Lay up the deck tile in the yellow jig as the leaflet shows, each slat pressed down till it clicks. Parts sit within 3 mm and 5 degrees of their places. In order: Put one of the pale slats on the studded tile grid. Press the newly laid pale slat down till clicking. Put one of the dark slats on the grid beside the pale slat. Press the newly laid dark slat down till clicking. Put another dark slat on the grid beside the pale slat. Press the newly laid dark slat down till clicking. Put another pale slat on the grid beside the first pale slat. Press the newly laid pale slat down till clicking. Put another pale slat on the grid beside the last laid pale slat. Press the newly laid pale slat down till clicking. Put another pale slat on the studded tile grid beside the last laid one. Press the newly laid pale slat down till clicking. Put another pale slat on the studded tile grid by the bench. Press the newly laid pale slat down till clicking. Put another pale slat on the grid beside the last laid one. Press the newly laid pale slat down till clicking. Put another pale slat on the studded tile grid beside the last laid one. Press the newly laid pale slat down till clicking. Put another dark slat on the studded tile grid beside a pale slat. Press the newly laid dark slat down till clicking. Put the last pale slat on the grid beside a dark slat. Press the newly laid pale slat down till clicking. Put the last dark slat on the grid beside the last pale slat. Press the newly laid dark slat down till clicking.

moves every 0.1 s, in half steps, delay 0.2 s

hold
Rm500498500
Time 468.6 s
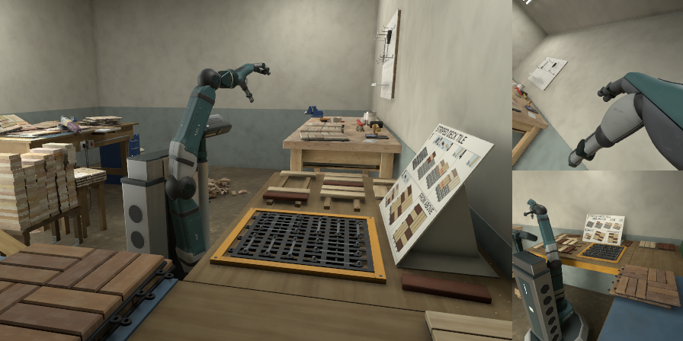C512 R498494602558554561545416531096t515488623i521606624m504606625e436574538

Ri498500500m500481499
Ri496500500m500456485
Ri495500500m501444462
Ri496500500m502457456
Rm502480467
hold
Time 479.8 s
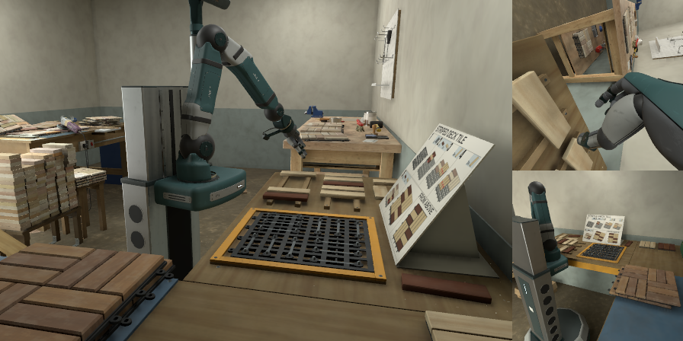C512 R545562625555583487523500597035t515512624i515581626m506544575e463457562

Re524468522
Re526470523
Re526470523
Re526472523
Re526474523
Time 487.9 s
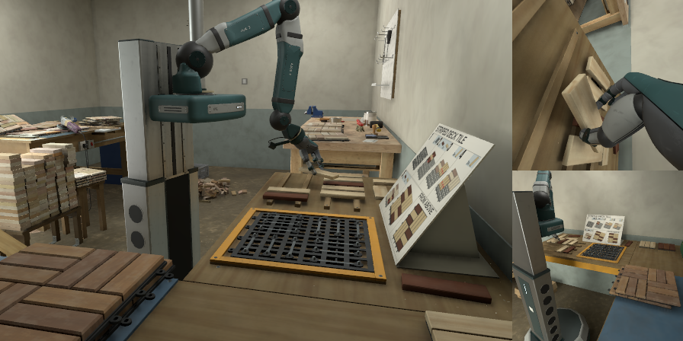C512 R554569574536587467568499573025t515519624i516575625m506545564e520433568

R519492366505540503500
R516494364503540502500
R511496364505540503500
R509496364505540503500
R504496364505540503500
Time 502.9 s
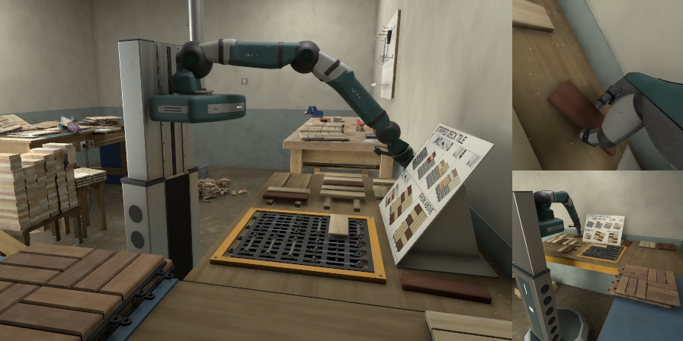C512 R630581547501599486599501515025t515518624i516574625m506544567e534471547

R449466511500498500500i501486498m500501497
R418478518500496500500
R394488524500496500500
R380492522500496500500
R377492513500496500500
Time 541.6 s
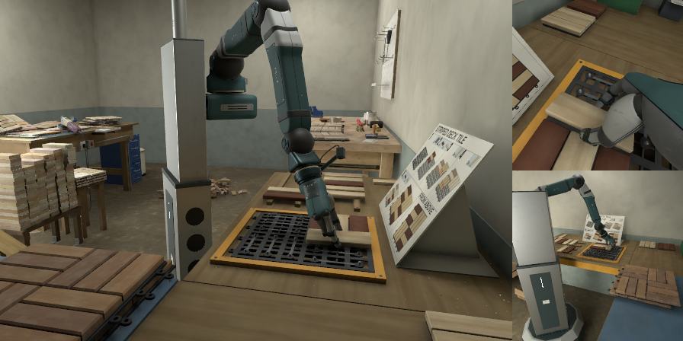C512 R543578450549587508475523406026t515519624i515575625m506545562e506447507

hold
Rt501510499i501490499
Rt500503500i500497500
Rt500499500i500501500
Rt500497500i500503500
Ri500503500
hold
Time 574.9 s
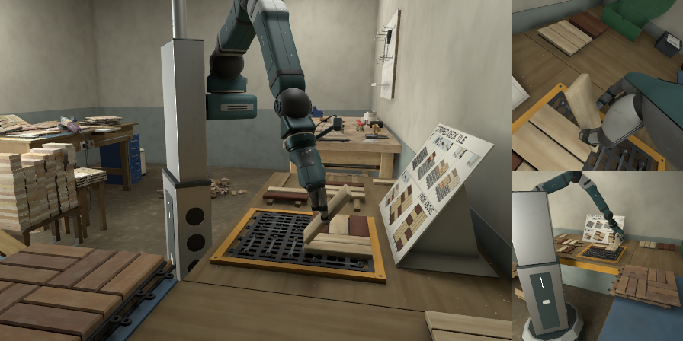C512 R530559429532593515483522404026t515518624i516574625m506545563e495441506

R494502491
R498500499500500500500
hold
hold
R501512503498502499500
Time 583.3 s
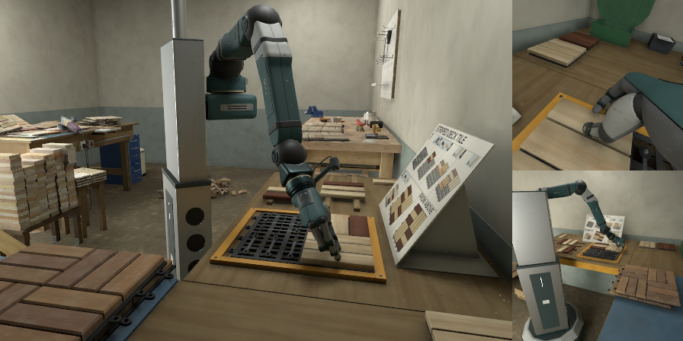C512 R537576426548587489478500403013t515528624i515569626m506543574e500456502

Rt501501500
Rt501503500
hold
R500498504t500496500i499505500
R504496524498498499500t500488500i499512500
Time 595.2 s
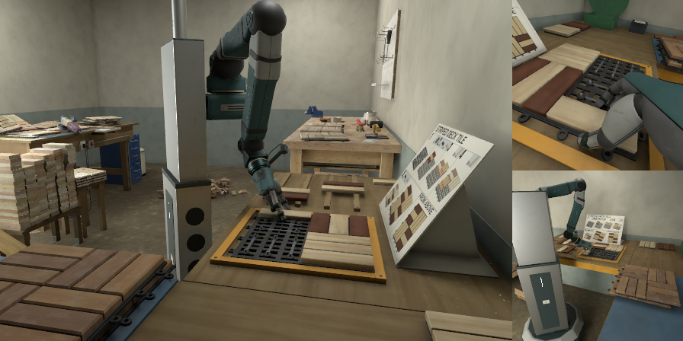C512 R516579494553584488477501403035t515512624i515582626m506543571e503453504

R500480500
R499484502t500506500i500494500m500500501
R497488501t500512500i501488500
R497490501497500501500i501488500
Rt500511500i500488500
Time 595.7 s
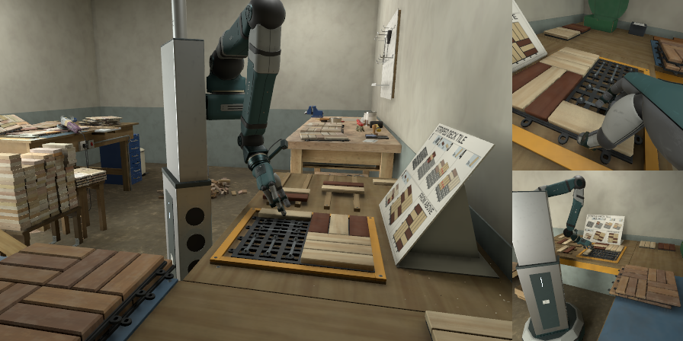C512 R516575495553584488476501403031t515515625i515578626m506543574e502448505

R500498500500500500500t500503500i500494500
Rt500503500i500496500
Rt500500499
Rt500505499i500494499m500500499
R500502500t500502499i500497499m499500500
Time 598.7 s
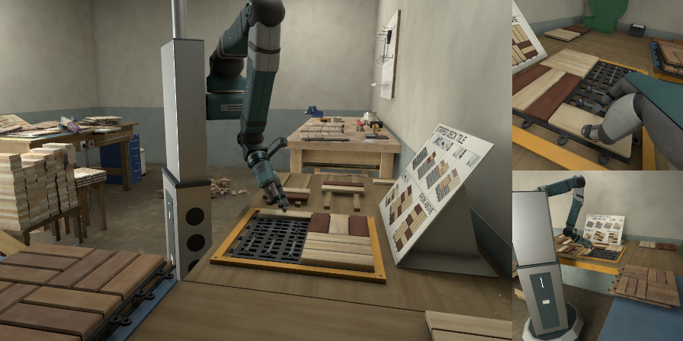C512 R516574495553584487477500403016t515525624i515568626m506544574e502448505

R557486552492476497500
R571486568490470496500
R582488581491464495500
R586490593490460494500
R583492601491458492500
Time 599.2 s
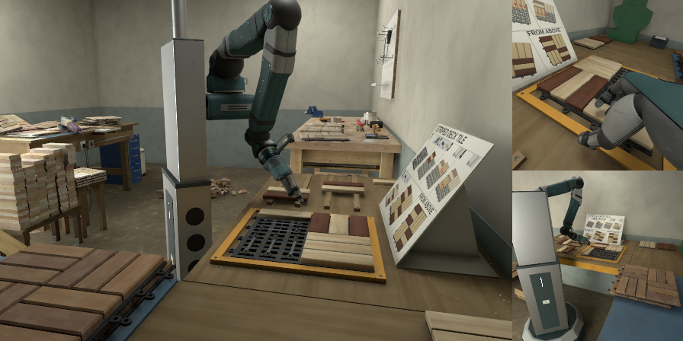C512 R532571510557582495501493400034t515513624i515581626m506544574e518450514

R580496606491458492500
R575498610492456490500
R570500614492456490500
R564504617493456489500
R557506617493458489500
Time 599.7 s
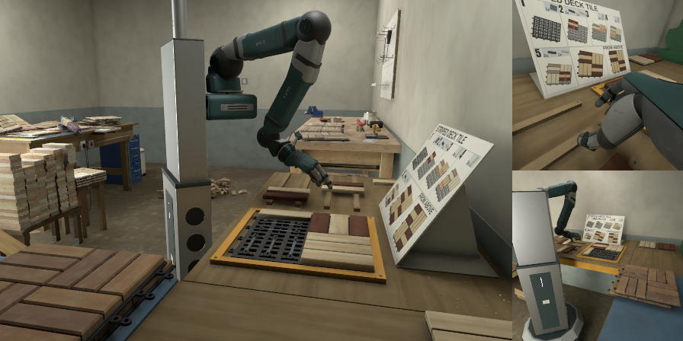C512 R553569538561579511538483409035t515512624i515581626m506544574e541456535

R546510608495462490500
R536514593498468492500
R524514571499476494500
R516512550499484494500
R509508527
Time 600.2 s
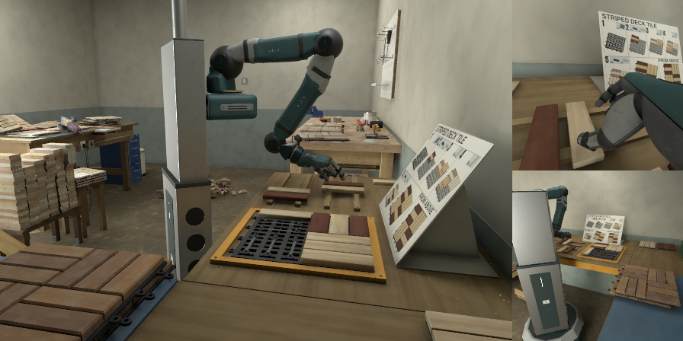C512 R564572564561575526563475426035t515512624i515581626m506544574e553464558

hold
R501500503500500500500
hold
R500502500
R500514500
R499526497
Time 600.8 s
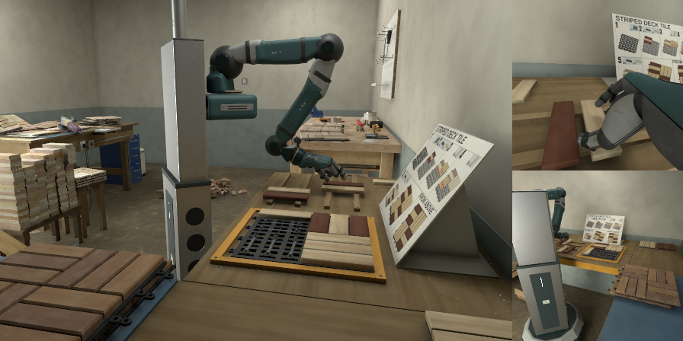C512 R565573568561574529565474429035t515512624i515581626m506544574e554466561

R496526491500504500500
R492518483500506500500
R486510473500508500500
R485502467500512500500
R485500463500512500500
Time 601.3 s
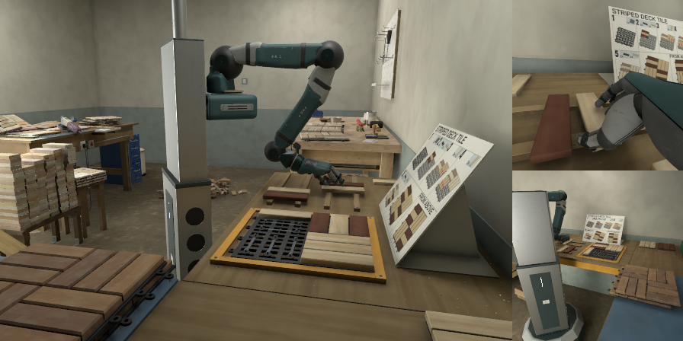C512 R564578564562574526562474426035t515512624i515581626m506544574e553472558

R486500461500512500500
R488500462500512500500
R493500463500512500500
R496500465500510500500
R498500468499508502500
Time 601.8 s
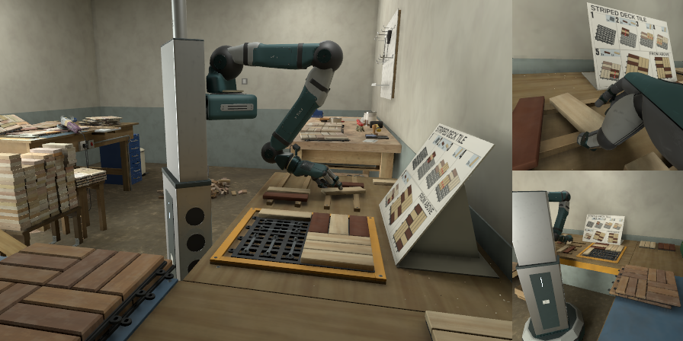C512 R560578554565574519553474419035t515512624i515581626m506544574e550472549

R501500472499508502500
R503498476500508500500
R507486488503504499500
R513474501507500504500t500506500
R530482516517498511500t500504500
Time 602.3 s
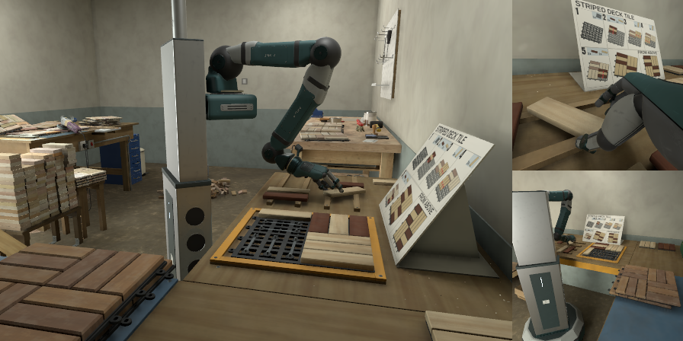C512 R561577548565574516548475416038t515509624i515581626m506544574e548469544

R548496525527498514500t500501500
R550500526526500516500
R540500522519500514500
R522500514511500509500
hold
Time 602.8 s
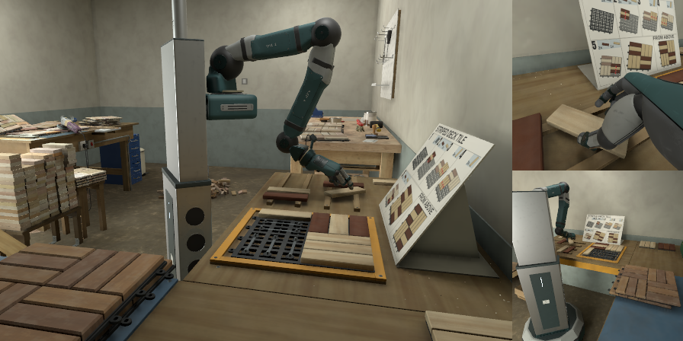C512 R571575554557576531550498414034t515513624i515581626m506544574e549454552

hold
R500500500500500500500
hold
R498504499504504493500
R497510498507508488500
R495514497508510486500
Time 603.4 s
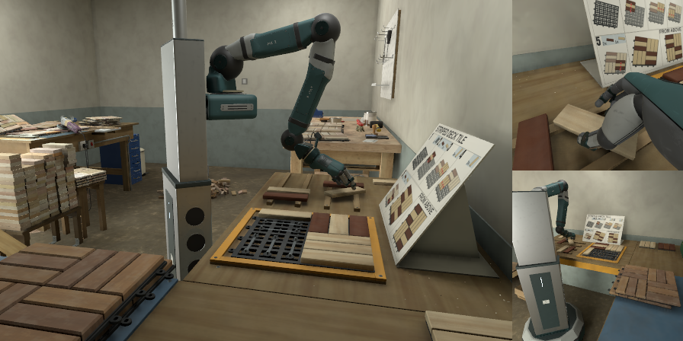C512 R572575554556576532550500413034t515513624i515581626m506544574e549454553

R495514497507508488500
R496516500505506491500
R498520499
R498514499
hold
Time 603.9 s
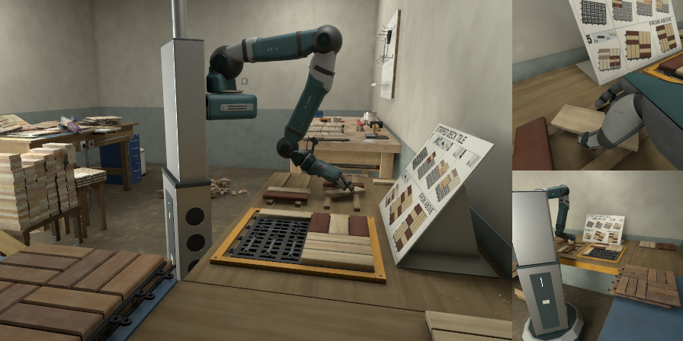C512 R571579554566568532544501410034t515513624i515581626m506544574e551463551

hold
Rt500505500i500495500
hold
hold
Rt500504500i500494500
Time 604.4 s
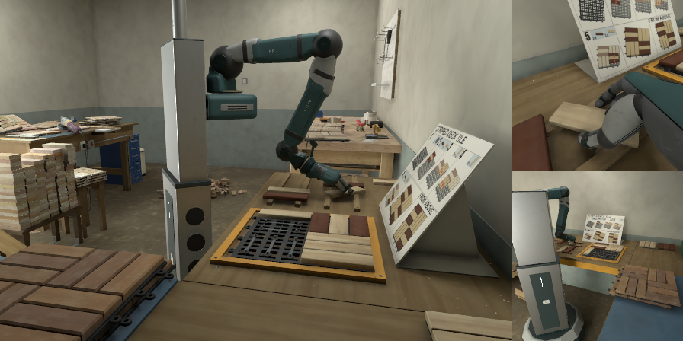C512 R571580554566568532544500410030t515516624i515578626m506544574e551464551

Rt500504500i500494500
Rt500500499i500498500
Rt500505499i500495499m500500499
Rt501511499i501490498m500500497
Rt501514498i501487497
Rm500500497
Rt501515497i502486497m500500497
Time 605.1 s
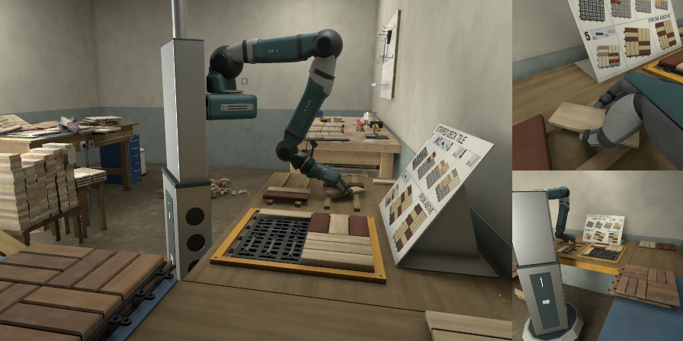C512 R571580554566568532544500410026t515518624i515574625m506544572e551464551

Rm500500497
Rt501514498m500500497
R500496500
R498478496m500500497
R493460489499502502500
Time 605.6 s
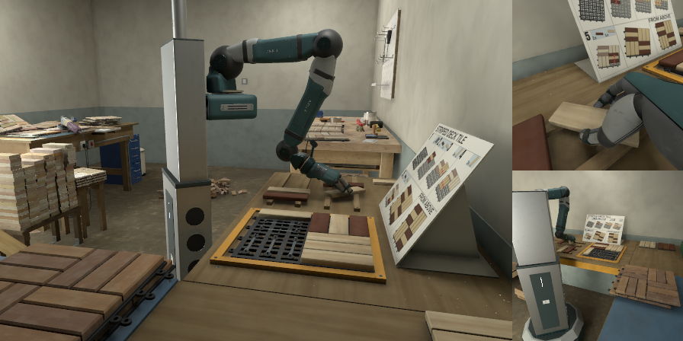C512 R571580554566568532544500410026t515518624i516574625m506544568e551464551

R474456465497508508500
R454460441499516513500m500500497
R439466420499522516500
R430472407499526521500
R427476401501528522500m500501499
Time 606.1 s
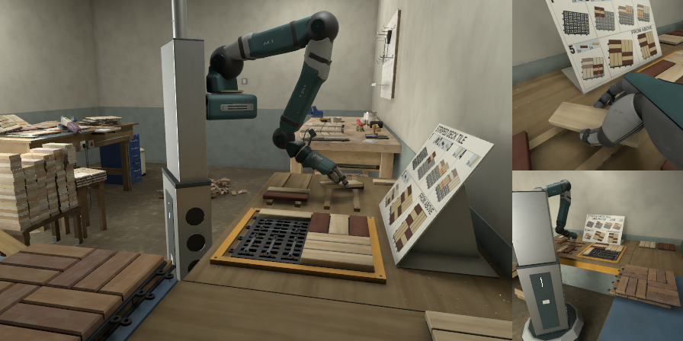C512 R562570542563574524533503406026t515518624i516574625m506544564e543449542

R426478400503528521500
R424482399505528522500
R423484396505528522500
R423488393506528520500
R421490392509526520500
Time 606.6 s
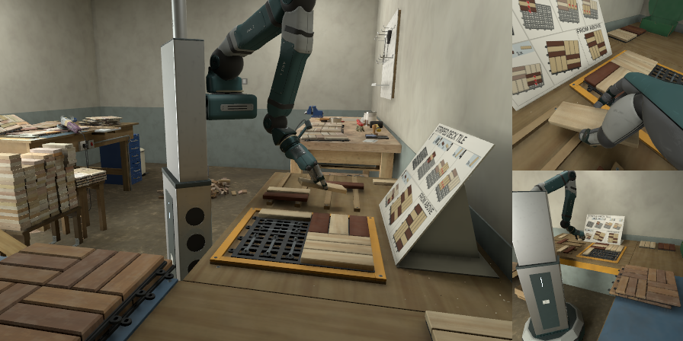C512 R541565515552585512506511401026t515518624i516574625m506545563e520432525

R420492394512524519500
R422496398511522516500
R430500405510518514500
R438506417510514514500
R451510439508510510500
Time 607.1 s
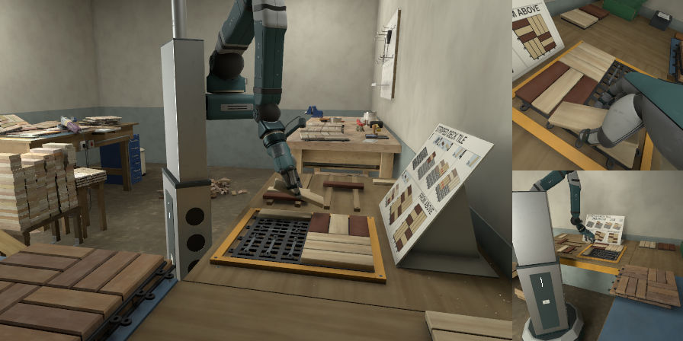C512 R522564489541591511483520404026t515518624i516574625m506545563e499424518

R466512460504506505500
R482508480
R491504492
hold
R498498499500500500500
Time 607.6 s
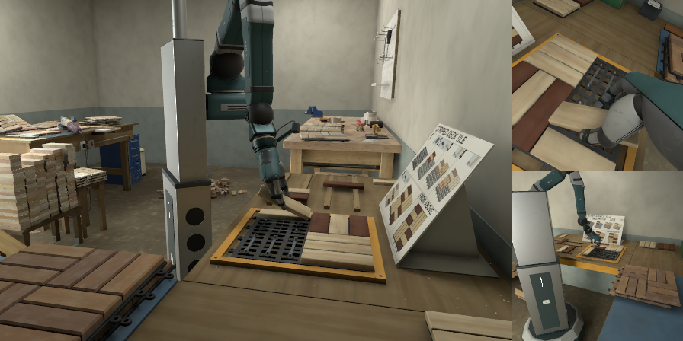C512 R514566480537592513477523406026t515518624i516574625m506545563e493425514

hold
R500500500
R499504502
R499514502500502500500
R498528503
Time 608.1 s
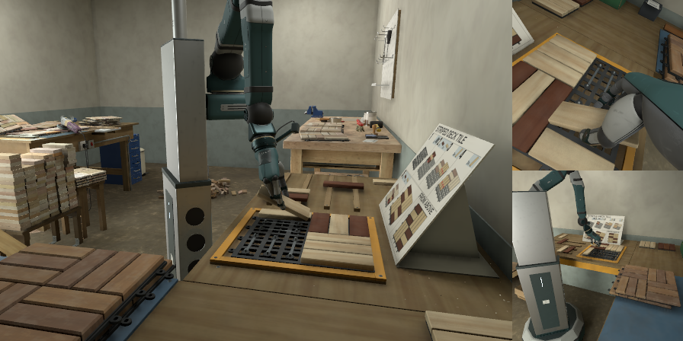C512 R514566480537592513477523406026t515518624i516574625m506545563e493426514

R497536505500502500500
R496536507
R496532507
R496528507
R497516505t502514498i500487498
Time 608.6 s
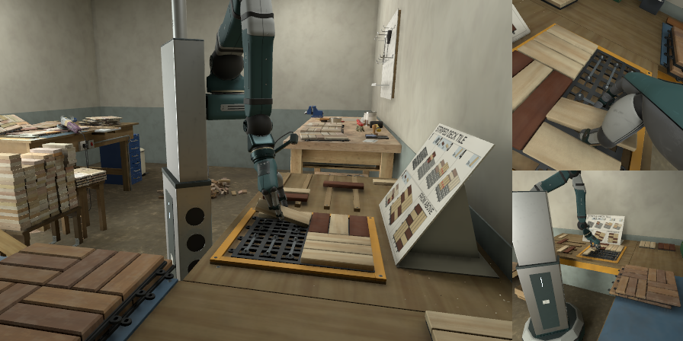C512 R513575481538592513476524406026t515518624i516574625m506545563e495433509

hold
hold
hold
R500500500501496503500
R501500498500492504500
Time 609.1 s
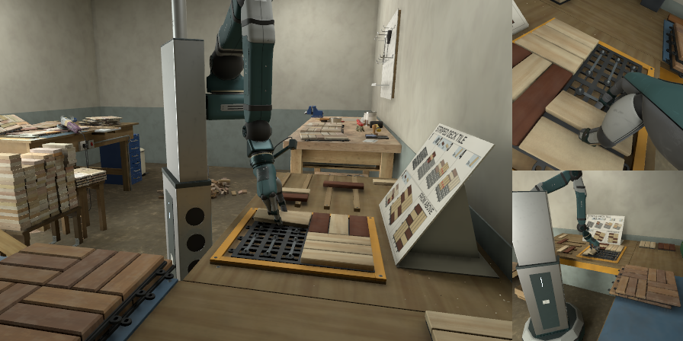C512 R513577482538592513476523406026t516518624i514574626m506545563e495435508

R502502501501494503500
R501506503
hold
hold
hold
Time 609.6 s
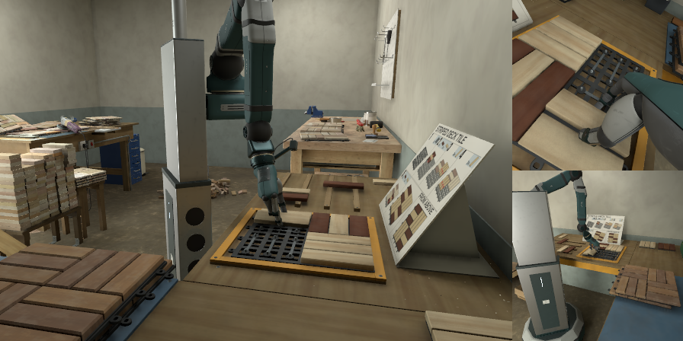C512 R513578482535592515479523405026t516518624i514574626m506545563e495436508

Rt500507499i501493499
Rt500499500i500499500
Rt500498500i500502500
Rt500496500i500504500
Ri500504500
hold
Ri500503500
hold
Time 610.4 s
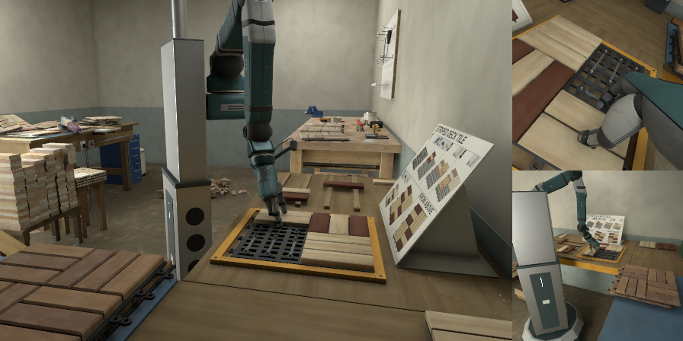C512 R513578482535592515479523405032t516514624i514578626m506545563e495436508

Rt500498500i500506500m500499505
Rt499498500m500499506
Rm500500507
Ri500504500m500500506
R500494500500500500500i501504500m500500505
R500480500498500499500m500500504
R500476500492500497500i501499500
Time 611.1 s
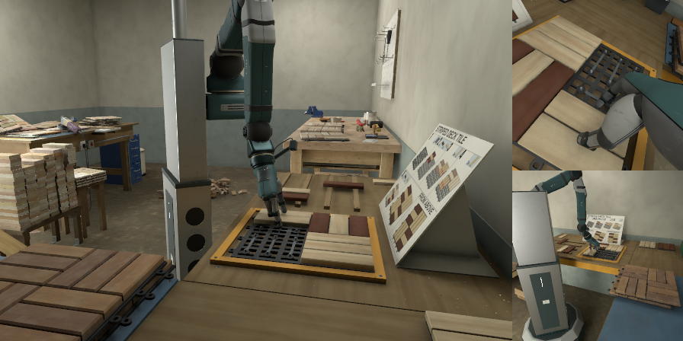C512 R513578482535592515479523405035t515512624i515582625m506544571e495435508

R500486504485500493500i500497500m500500501
R499496506477502491500t500512500i500488500
R500502507474502489500i499488500
R500502507476502490500t500511500i500488500
R499502506480502490500t500510500i500492500
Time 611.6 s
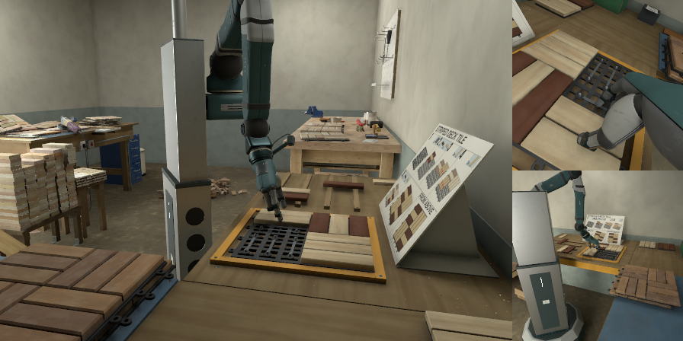C512 R513574482540592502479511403029t515517625i516577626m506544574e495437508

R500502504487502494500t500503500i500494500
Rt500503500i500495500
R502500501498500499500t500502499i500496499
Rt500507498i500493498m500500499
Rt500502499i500497499m499500500
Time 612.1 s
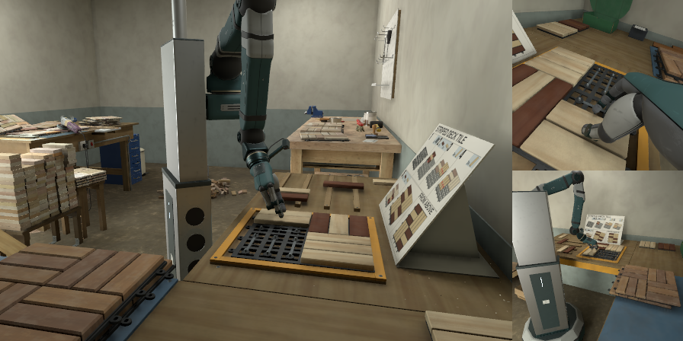C512 R513574483545589490478500402013t515527625i515566626m506544574e496442506

R500502500t500505499i500494499m500500499
R500504500t500508498i501492498m500500497
R500506500t501510497i502490497
R500506500t500496501i499506501m500500502
R500506500m500500502
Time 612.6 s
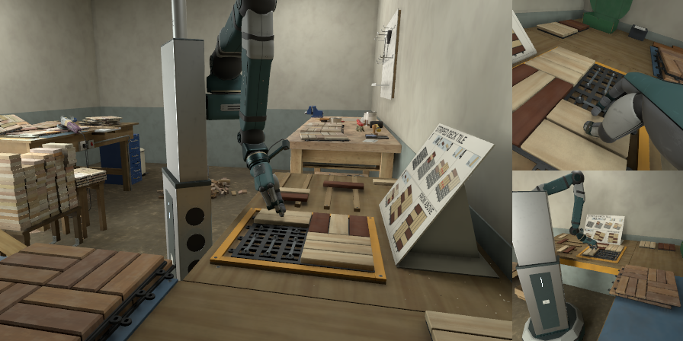C512 R513575483545589490478500402000t515535622i516556623m506544572e496443505

R500506500i498510503m500500502
R499506502m500500501
R499506502
R500508500
R500514500
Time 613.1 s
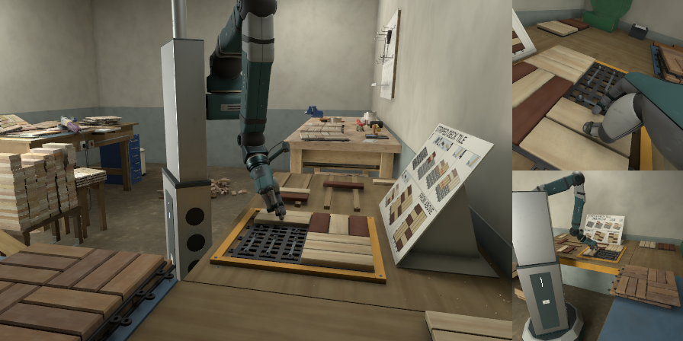C512 R513576483545589490478500402009t516530624i515564625m506544574e497444505

R500520500t499499501
R502524501
R502524501i499501500
R500526500
R500520500t498493501i499505500
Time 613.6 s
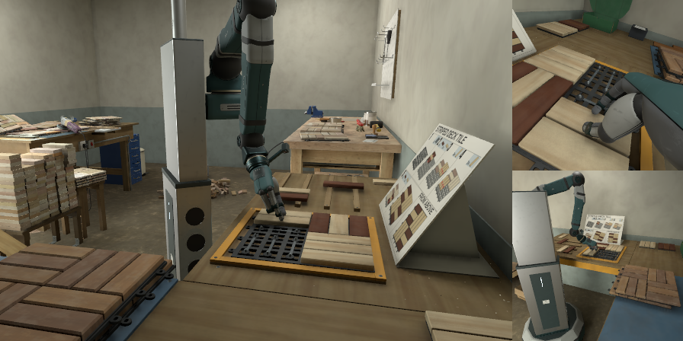C512 R513577483545588489478499402008t516530624i516564625m506544574e497445504

R501510498t498492501i499506500
R501498498t497490501i499506500
R498488499i499506501
R497484501t498492501i500501500
Rt501500500i500498500
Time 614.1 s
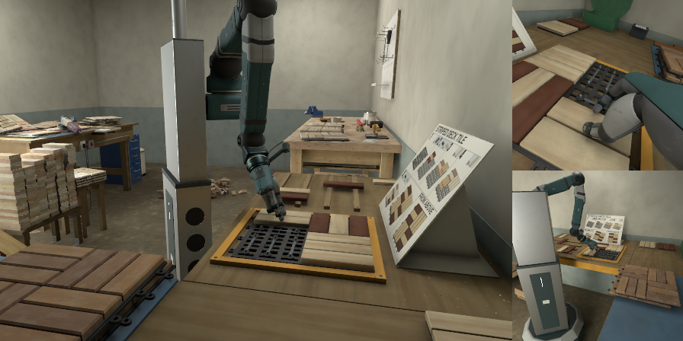C512 R513576483545589490478500402017t514525624i515570625m506544574e497443505

Rt501503500
hold
R500498500
R508496510499494502500t501489500i500512500
R525494527496484507500i500513500
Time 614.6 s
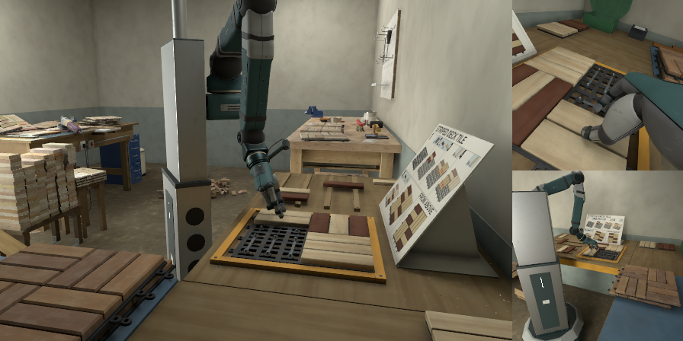C512 R513574483545589490478500402017t515524625i515569625m506544574e496442506

R546490547491470511500t500489500
R562486567487460513500
R575486580484452514500
R584486589483446516500
R586488593482442515500
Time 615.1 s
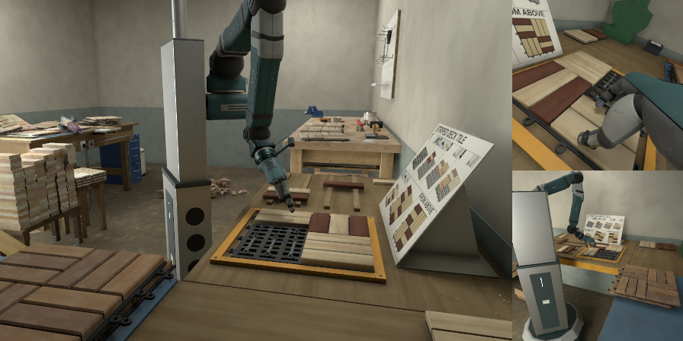C512 R523572495539592494504491400035t515513625i515582625m506544574e509441512

R588490594480442513500
R588492594480442513500
R587492596479440511500
R585494598478442510500
R587496599477442507500
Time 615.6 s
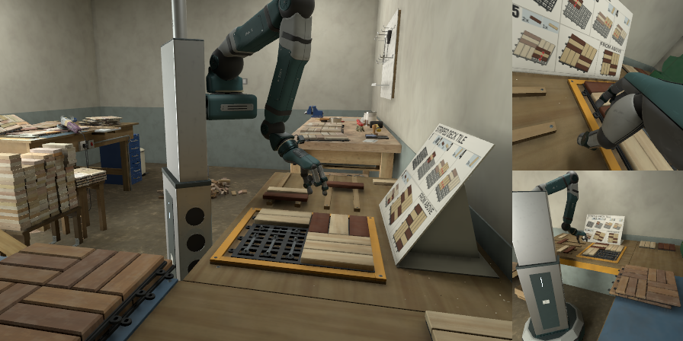C512 R545569518528596494556479420035t515512625i515582625m506544574e530440529

R589496600475442506500
R588498601474442505500
R588498604473442502500
R591500608473444502500
R591502611472446499500
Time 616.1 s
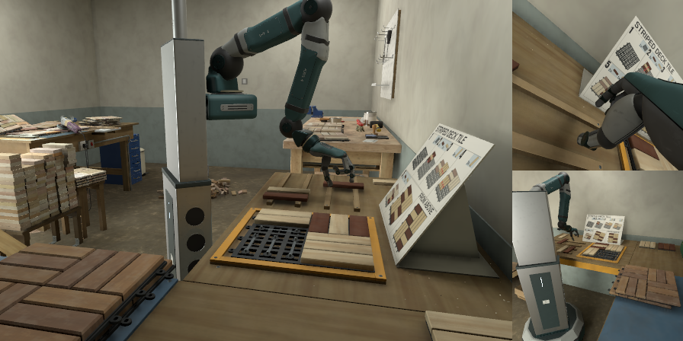C512 R568568543526595485590470468035t515512625i515582625m506544574e544439553

R590504610472448497500
R590504610470450495500
R590506610471452494500
R588510609471456494500
R586512608472458492500
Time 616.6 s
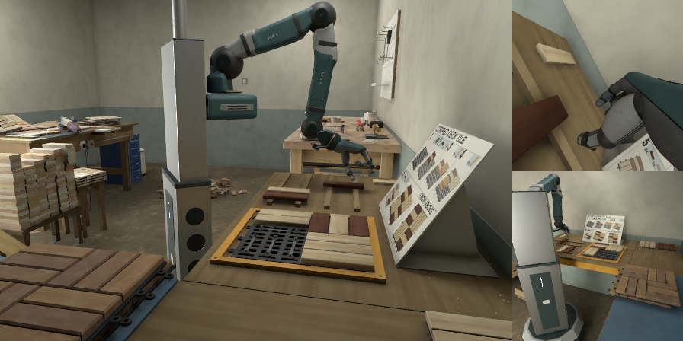C512 R594569570537589474592468523035t515512625i515582625m506544574e549442576

R580514599473462490500
R568516587477468491500
R551520567484478492500
R531526541490486496500
R513524520497494498500
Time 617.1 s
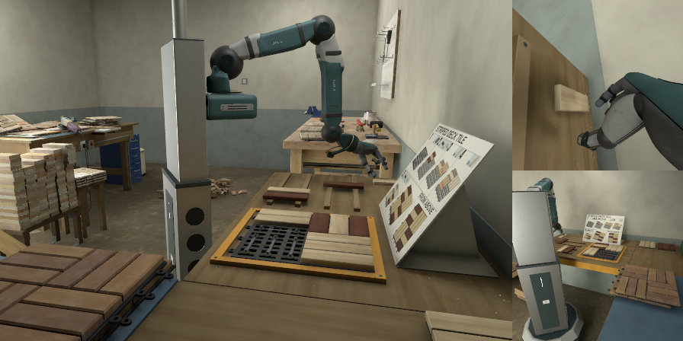C512 R615572594553579468576473559035t515512625i515582625m506544574e552450590

R504512509
hold
hold
hold
R500514500
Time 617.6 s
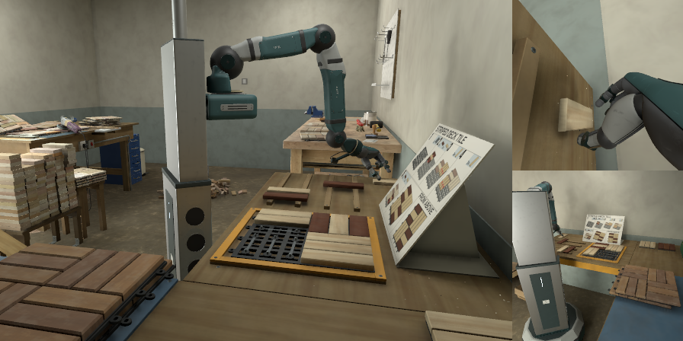C512 R618576598555577468573474563035t515512625i515582625m506544574e553454592

R501528503
R499526509500498500500
R499518516500496500500
R500508526500494500500
R501504533500494500500
